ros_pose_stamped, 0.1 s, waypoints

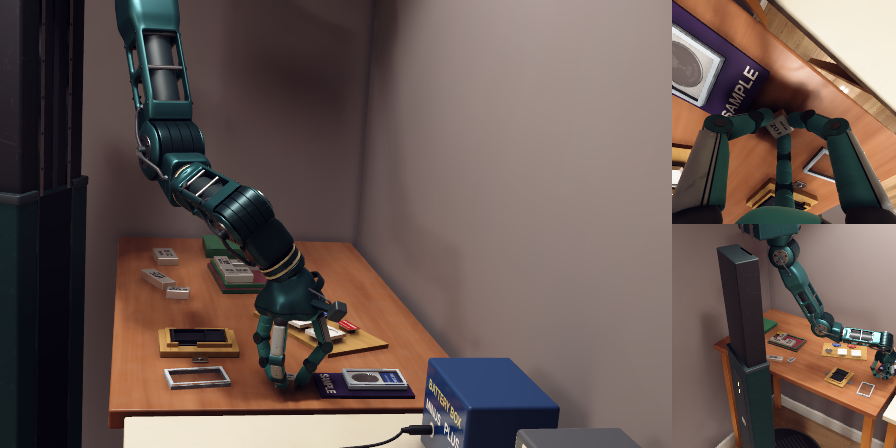R 444 -252 878, 0 0 -100, -86 -51 0, 23, tips 0 -24 152, 12 7 151, -19 11 152. Base. Camera 814 -1527 1393, -23 95 -21, 96 25 7
pose: {position: {x: 0.4442, y: -0.2524, z: 0.8784}, orientation: {x: -0.870, y: 0.493, z: 0.000, w: 0.000}}
gripper: {position: 0.0230}
thumb: {thumb_x: 0.0000, thumb_y: -0.0239, thumb_z: 0.1517}
index: {index_x: 0.0119, index_y: 0.0068, index_z: 0.1508}
middle: {middle_x: -0.0189, middle_y: 0.0109, middle_z: 0.1518}
base: {forward: 0.0000, left: 0.0000, turn_left: 0.000}

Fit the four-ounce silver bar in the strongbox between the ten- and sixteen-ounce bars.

pose: {position: {x: 0.4442, y: -0.2524, z: 0.8787}, orientation: {x: -0.868, y: 0.496, z: -0.001, w: 0.000}}
gripper: {position: 0.0086}
thumb: {thumb_x: 0.0000, thumb_y: -0.0172, thumb_z: 0.1487}
index: {index_x: 0.0050, index_y: 0.0029, index_z: 0.1469}
middle: {middle_x: -0.0089, middle_y: 0.0049, middle_z: 0.1468}
base: {forward: 0.0009, left: 0.0000, turn_left: 0.000}
